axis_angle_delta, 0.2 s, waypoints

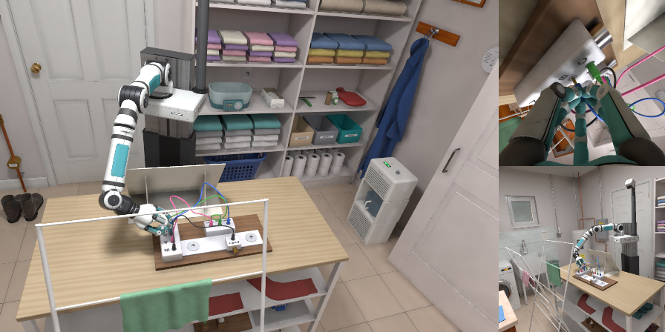R 664 265 97, -26 76 -59, -17 57 80, 8, tips 0 -11 145, 10 -4 145, 9 8 146, -9 8 146, -10 -2 145. Base. Camera 1570 604 1096, -82 -5 -57, -14 98 12

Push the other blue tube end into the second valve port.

position: 0.0 0.0 -0.5; rotation: -0.05 -0.33 -0.94 0.1; gripper: 0.0; thumb: 0.0 0.3 -0.1; index: -0.4 0.2 -0.2; middle: -0.6 -0.3 -0.4; ring: 0.6 -0.4 -0.4; little: 0.4 0.1 -0.2
base: 0.0 0.0 0.0
